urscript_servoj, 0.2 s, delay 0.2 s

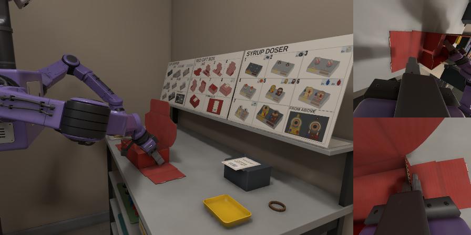R joints 83 41 79 107 -115 -73 93, 571 -105 881, 58 8 -81, 14 -99 0, 7. L joints 139 49 10 110 9 -37 -8, 488 225 923, 18 -66 -73, 5 -74 67, 0. Torso joints 750. Base. Camera 311 -922 1225, 37 91 -18, 93 -38 2
servoj([1.4424, 0.7127, 1.3836, 1.8719, -1.9991, -1.2731, 1.6202]) # right
rq_move(237) # right
servoj([2.4301, 0.8537, 0.1751, 1.9123, 0.1533, -0.6477, -0.1385]) # left
rq_move(255) # left
set_torso([0.750])
set_base([0.000, 0.000, 0.0000])

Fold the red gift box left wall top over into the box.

servoj([1.4223, 0.7071, 1.3726, 1.8568, -2.0377, -1.2601, 1.6415]) # right
rq_move(255) # right
servoj([2.5907, 0.9021, 0.0120, 1.8898, 0.1210, -0.7263, -0.1826]) # left
set_base([0.000, 0.000, 0.0002])
